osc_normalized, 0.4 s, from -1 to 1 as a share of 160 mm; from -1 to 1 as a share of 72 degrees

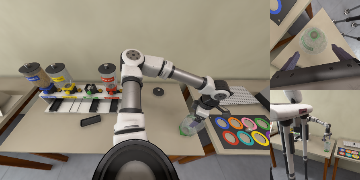R 520 -329 201, 0 0 -100, -87 50 1, 110. Base. Head 1 49. Camera 248 1 731, 66 1 -75, 1 -100 0

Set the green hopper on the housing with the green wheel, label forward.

[-0.005, -0.022, -0.213, 0.000, 0.006, 0.000, -1.00, 0.000, 0.000, 0.000, 0.000, 0.000]
